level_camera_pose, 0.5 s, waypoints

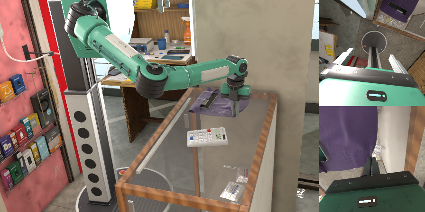R 247 710 1306, 0 100 -1, 92 0 -39, 4. L -9 321 1663, 0 100 0, -25 0 -97, 110. Camera 723, -4 44 89, 100 10 0
R562677576500600499592500461004 L498580666500600500475500403110

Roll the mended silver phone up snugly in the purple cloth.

R554664580499600499592500461000
